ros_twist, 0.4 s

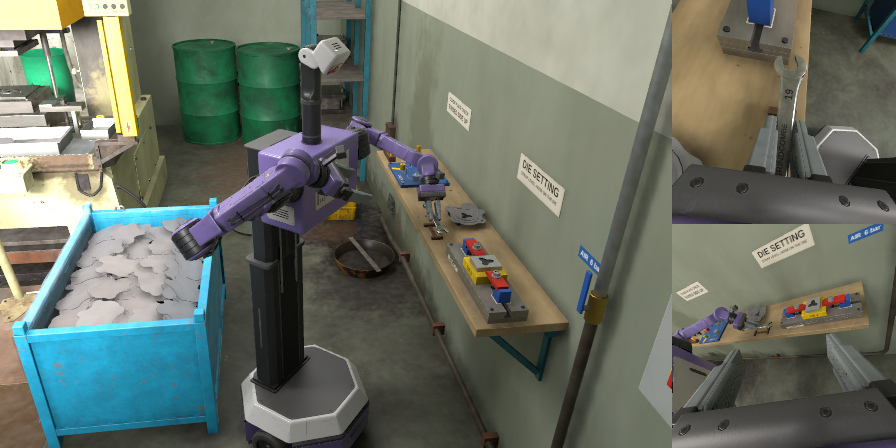R 357 -240 415, 36 82 -44, 80 -51 -31, 94. L 355 350 65, 45 -55 -71, -78 -63 0, 19. Base. Camera 1019 -1416 1018, -46 75 -47, 85 53 1

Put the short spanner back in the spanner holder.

right_twist: {linear: {x: 0.000, y: 0.000, z: 0.000}, angular: {x: 0.00, y: 0.00, z: 0.00}}
right_gripper: {position: 0.094}
left_twist: {linear: {x: -0.002, y: 0.002, z: -0.054}, angular: {x: -0.02, y: 0.01, z: 0.00}}
left_gripper: {position: 0.000}
cmd_vel: {linear: {x: 0.000, y: 0.000}, angular: {z: 0.000}}
